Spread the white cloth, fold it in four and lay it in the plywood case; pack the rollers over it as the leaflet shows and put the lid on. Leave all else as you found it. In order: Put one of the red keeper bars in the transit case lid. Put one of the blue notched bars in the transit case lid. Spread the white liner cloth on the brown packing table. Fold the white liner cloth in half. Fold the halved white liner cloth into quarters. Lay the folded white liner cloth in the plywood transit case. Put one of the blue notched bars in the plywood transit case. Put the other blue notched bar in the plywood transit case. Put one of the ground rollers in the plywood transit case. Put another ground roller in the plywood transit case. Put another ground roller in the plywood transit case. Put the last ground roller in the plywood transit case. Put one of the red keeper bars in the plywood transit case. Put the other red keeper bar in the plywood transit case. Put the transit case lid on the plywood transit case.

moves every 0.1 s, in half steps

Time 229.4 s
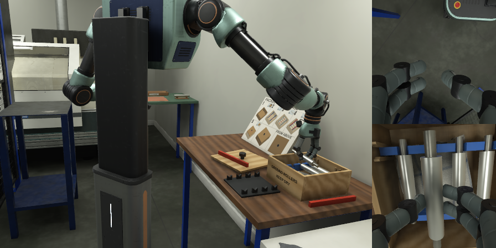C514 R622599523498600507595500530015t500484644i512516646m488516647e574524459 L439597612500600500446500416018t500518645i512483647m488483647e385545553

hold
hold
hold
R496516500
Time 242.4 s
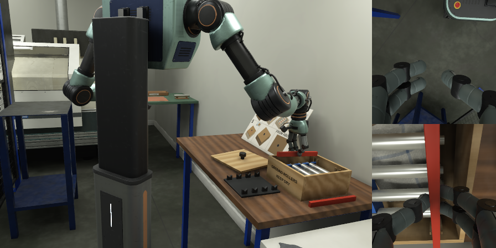C514 R621600538512599504468500595005t500489645i512512646m488512647e566536473 L439597612500600500446500416018t500518645i512483647m488483647e386545553

R505510502500500496500t500530481i500475486
R503510501502500493500
R497512499503500490500
R495514498503500490500
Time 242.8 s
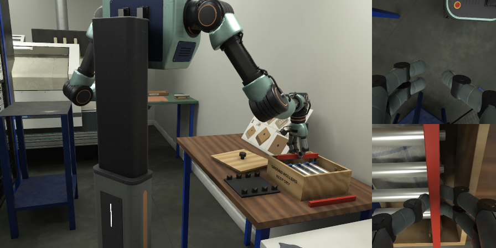C514 R622603539516598505467500595005t500489645i512512646m488512647e565538473 L439597612500600500446500416018t500518645i512483647m488483647e386545553

R495518498
R496520500501500497500
R496520501
R497518499
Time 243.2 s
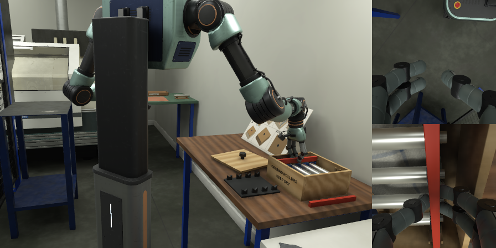C514 R622608539519598506468500595005t500489645i512512646m488511647e562539473 L439597612500600500446500416018t500518645i512483647m488483647e386545553

R497508499
hold
hold
Rt500523487i500481490m500479490
Rt500508496i500493497m500493497
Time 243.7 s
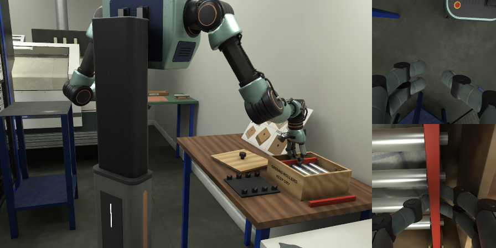C514 R622609539519598506468500595006t500489645i512512646m488511647e562540474 L439597612500600500446500416018t500518645i512483647m488483647e386545553

R497500499t500499500i500501500m500501500
Rt500498500i500502500m500502500
Rt500498500i500503500m500503500
Rt500497500i500504500m500504500
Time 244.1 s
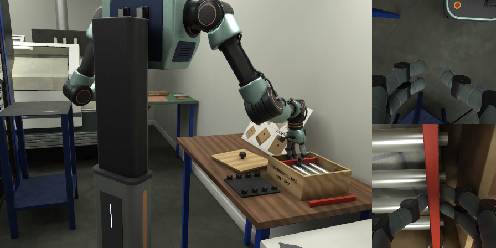C514 R622609539519598506468500595011t500485645i512514646m488514647e562540474 L439597612500600500446500416018t500518645i512483647m488483647e386545553

hold
R498498501i500504501
Ri500505501
hold
Ri500506501
hold
Ri500506501
Ri500506501
Ri500507501
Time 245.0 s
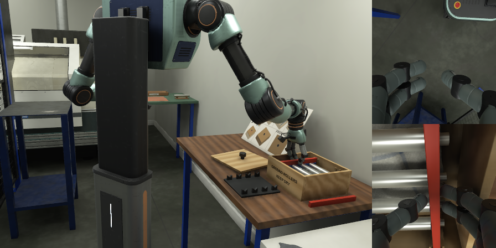C514 R622609539519598506467500595016t500483645i512515646m488517647e562540474 L439597612500600500446500416018t500518645i512483647m488483647e386545553

R496492501t500496500i500511501m500504500
R498468501t500488500i500521500m500512499
R502442493501500502500t500480500i500532499m500519499
R513440461498502507500t500479500i500536498m500520500
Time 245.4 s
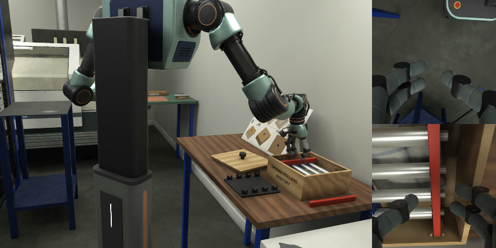C514 R622603538518598507467500595041t500472646i512533646m488527647e564537471 L439597612500600500446500416018t500518645i512483647m488483647e386545553

R528450421496504512500i500514500m500514500
R538462396494504517500i500499501
R543472388494502517500i500492501
R543480386494504517500i500493501
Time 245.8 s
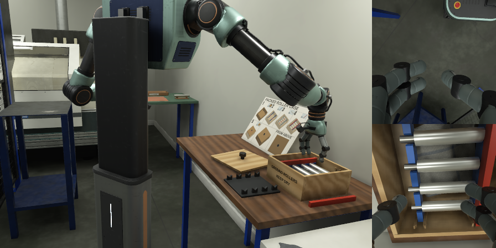C514 R630595516507600502470500595067t500458646i512544646m488541647e576521457 L439597612500600500446500416018t500518645i512483647m488483647e385545553

R541484386494504517500
R538496392493504515500i500498500
R536508390494504513500
R524528393500504504500
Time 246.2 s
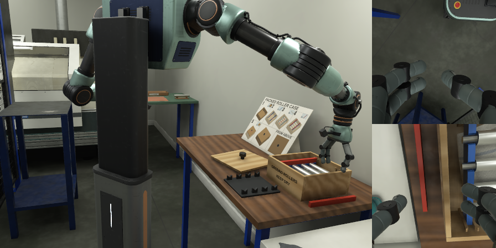C514 R639596492496600498473501596066t500458646i512541647m488541647e581507451 L439597612500600500446500416018t500518645i512483647m488483647e386545553

R511546400502502495500
R501560434504502492500
R497564469
R496544495
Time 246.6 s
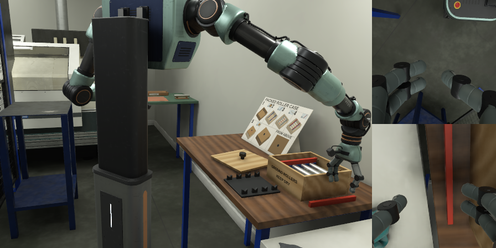C514 R639608480499600500474499597066t500458646i512541647m488541647e578509448 L439597611500600500446500416018t500518645i512483647m488483647e386545553

R497516503499500498500
hold
hold
hold
